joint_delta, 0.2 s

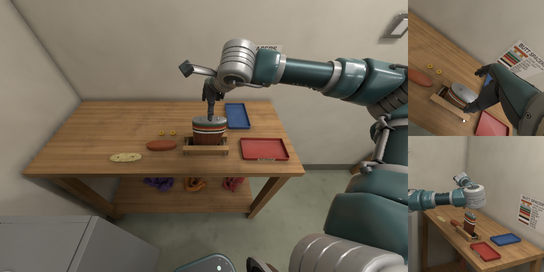R joints 112 60 -100 121 -112 74 -102, 535 -164 1038, 5 12 -99, 98 -19 3, 89, tips 15 -4 125, 23 98 126, 6 101 125, -10 40 66, -21 39 60. Torso joints 646. Base. Head -18 48. Camera 136 -20 1365, 63 -20 -75, -30 -95 0

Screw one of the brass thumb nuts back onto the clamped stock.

R487418504448493513531482t500509499i500491499m500488500r500500500l500500500 B500500500 E500500
